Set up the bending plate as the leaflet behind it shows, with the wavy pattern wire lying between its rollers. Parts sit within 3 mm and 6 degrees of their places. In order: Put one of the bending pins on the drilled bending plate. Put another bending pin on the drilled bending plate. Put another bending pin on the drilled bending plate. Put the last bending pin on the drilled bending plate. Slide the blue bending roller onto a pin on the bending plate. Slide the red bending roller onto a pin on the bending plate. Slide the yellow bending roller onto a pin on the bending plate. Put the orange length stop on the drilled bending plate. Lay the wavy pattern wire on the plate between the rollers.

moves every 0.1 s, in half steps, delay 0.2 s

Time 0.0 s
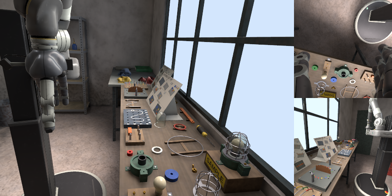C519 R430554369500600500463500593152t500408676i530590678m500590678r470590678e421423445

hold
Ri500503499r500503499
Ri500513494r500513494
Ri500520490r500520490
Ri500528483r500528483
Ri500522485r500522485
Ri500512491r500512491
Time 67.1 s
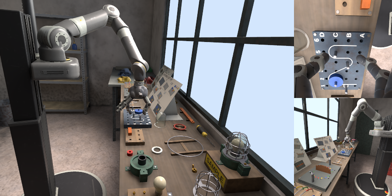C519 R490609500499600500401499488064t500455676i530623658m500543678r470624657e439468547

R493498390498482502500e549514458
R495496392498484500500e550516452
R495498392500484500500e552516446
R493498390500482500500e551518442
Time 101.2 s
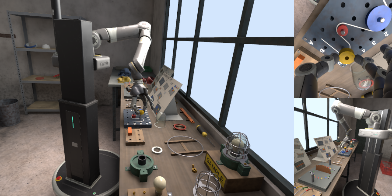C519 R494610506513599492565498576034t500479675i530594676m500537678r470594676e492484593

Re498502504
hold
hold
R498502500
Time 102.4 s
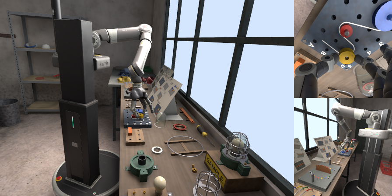C519 R494615505513599491566498575034t500479675i530594676m500537678r470594676e494488591

R498510500
R498508500
R500508500
R500510502
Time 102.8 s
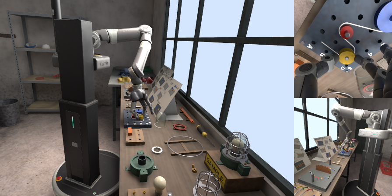C519 R494617505513599491566498575034t500479675i530594676m500537678r470594676e495490590

R500510502
R500508500
R500508498
hold
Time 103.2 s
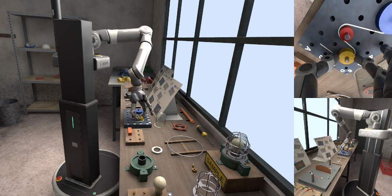C519 R494619505512599491566498575034t500479675i530594676m500537678r470594676e495491590

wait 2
R500500500t500506498m500488497
Rt500502499m500496499
Rt500499500m500501500
Rt500498500m500502500
Rt500497500m500503500
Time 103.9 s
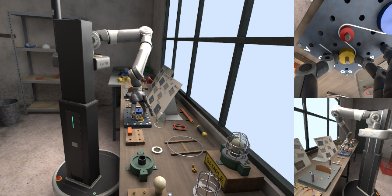C519 R494620505513599491566498575035t500479675i530594676m500537678r470594676e495492589

Rt500495500m500504500
Rt500477500i500513493m500511500r500514493
Rt500467499i500522488m500515500r500517491
Rt500466498m500510500r500521488
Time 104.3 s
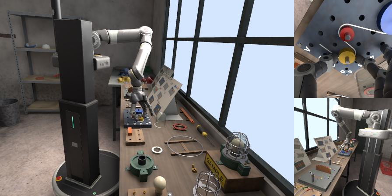C519 R494620505513599491566498575043t500475675i530594676m500541678r470594676e495492589

Rt500476498i500513492m500503500r500514491
R500498500t500496500i500511492m500497500r500512491
R500484500t500506501i500509493m500495500r500508493e496492506
R500468500r500506495e494480504
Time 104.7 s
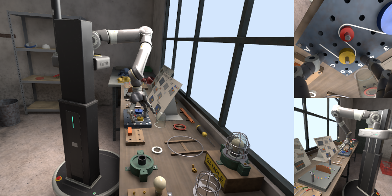C519 R494620505513599491566498575087t500441674i530617663m500552678r470617663e495492589

R500454500502496500500t500506501e492468505
R498446494502488502500
R494450476502478504500
R491460459504470504500
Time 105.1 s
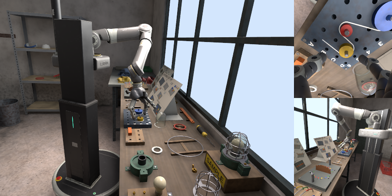C519 R494612505513599492564498576076t500449675i530624658m500548678r470624657e494488590

R487482437504468506500
R482500421502468506500e526532424
R479508419502466506500e524544422
R478508426502466506500
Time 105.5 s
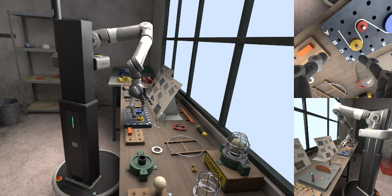C519 R491606494511599497546498589074t500450676i530624658m500548678r470624657e496485582

R478508432502468506500
R479508437500468504500
R479510443500468504500
R482514447500468506500
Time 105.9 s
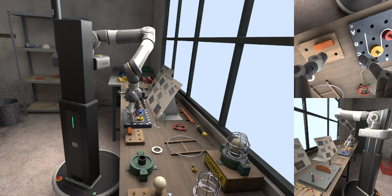C519 R486607478506600502521497598074t500450676i530624658m500548678r470624657e500494565

R484522457498468506500e501544464
R487530469498470504500e502548480
R493534483498478504500
R497536492498486502500
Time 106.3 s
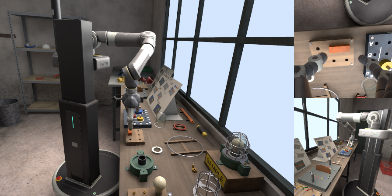C519 R482612467502600503496497600074t500450676i530624658m500548678r470624657e501501554

R500536500
R500530502
R500518500
hold
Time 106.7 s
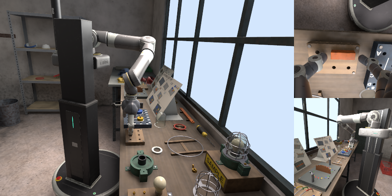C519 R482619466500600503487497599074t500450676i530624658m500548678r470624657e501509552

R500500500500500500500
hold
Rt500504500m500496500
Rt500505500m500495500
Rt500505500m500495500
Rt500505500m500495500
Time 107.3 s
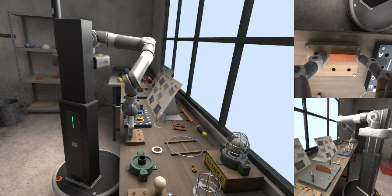C519 R482621466500600503487497599073t500451676i530624658m500547678r470624657e500510552

Rt500505500m500495500
Rt500505500m500495500
Rt500505500m500495500
Rt500501500m500499500
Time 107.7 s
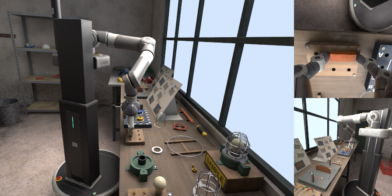C519 R482621466500600503487497599061t500456676i530624658m500541678r470624657e500510552

Rt500505499i500499501m500491498r500497502
Rt500510498i500495504m500483496r500493506
R500498500t500514497i500491508m500478495r500492506
R500486500r500492506
R498474500t500515497i500492506m500479495r500492506
R498468502i500492506m500479495r500492505
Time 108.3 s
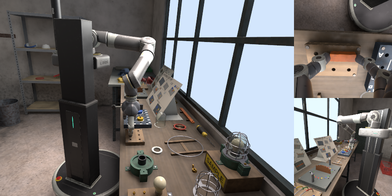C519 R482621466500600503487497599056t500459676i530620661m500539678r470619662e500510552

R499464508i500492505r500492505
R495466533i500493504r500492505
R491472559r500492505
R488480579i500494503r500492504e500478576
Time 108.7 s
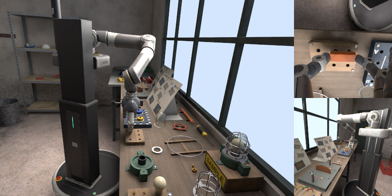C519 R482616466500600502487498599056t500459676i530611668m500538678r470610668e501506553

R485484589i500493504r500491504e495482585
R483490594e491482585
R483496590i500494503r500496502
R490506571
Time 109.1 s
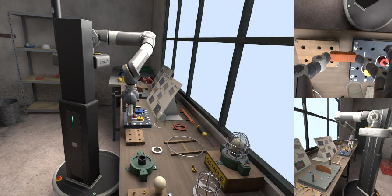C519 R479610482500600502487498599056t500459676i530602673m500538678r470599674e500500569

R492520549
R496524524
R498522506i500498501
R498514500
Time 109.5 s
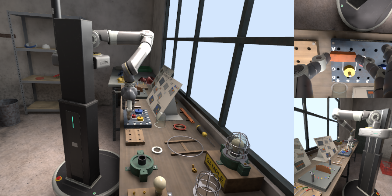C519 R477611498500600502487498599056t500459676i530597676m500538678r470595676e498498583

hold
hold
hold
R502500498
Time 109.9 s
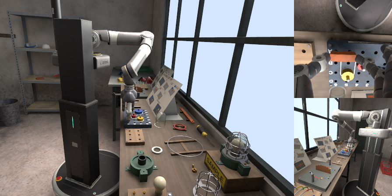C519 R476615499500600502487498599056t500459676i530595676m500538678r470595676e498500583

R504504498
R502508500500502500500
R500508500
R500508500
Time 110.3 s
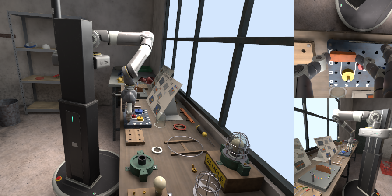C519 R477615499500600503487497599056t500459676i530595677m500538678r470595676e498500582

R500510500
R500498500
hold
hold
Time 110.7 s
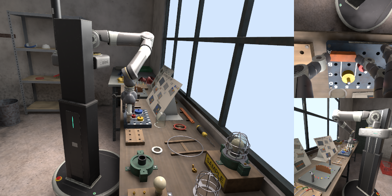C519 R477617499500600503488497599056t500459676i530595677m500539678r470595676e498502582

hold
hold
hold
hold
